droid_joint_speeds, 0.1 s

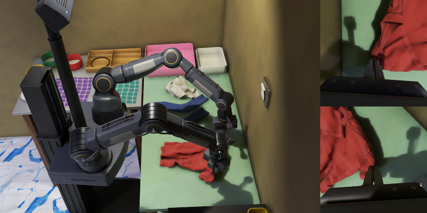R joints -10 62 -10 69 -3 50 -45, 594 -109 59, 0 15 -99, 79 -60 -10, 3. L joints 5 72 22 57 -44 58 -56, 643 112 34, 6 -10 -99, -99 -14 -5, 4. Torso joints 536. Base. Camera 527 -1093 1368, -12 72 -68, 99 11 -6

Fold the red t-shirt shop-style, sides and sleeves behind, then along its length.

[0.25, 0.04, 0.18, -0.22, -0.09, 0.17, -0.62, 1.00, 0.00, 0.00, 0.00, 0.00, 0.00, 0.00, 0.00, 1.00, 0.000, 0.000, 0.000, 0.00]
